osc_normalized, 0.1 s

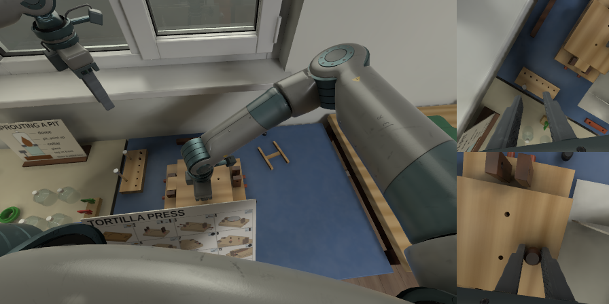R 357 139 83, 2 6 -100, -95 -31 -4, 28. L 484 432 347, 0 0 -100, -57 -82 0, 36. Base. Head 9 57. Camera 125 15 737, 53 9 -84, 16 -99 0

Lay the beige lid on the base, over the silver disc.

[0.002, -0.001, -0.014, 0.000, 0.000, 0.000, 0.73, 0.000, 0.000, 0.000, 0.000, 0.000, 0.000, 0.44, 0.000, 0.000, 0.000, 0.000, 0.000]
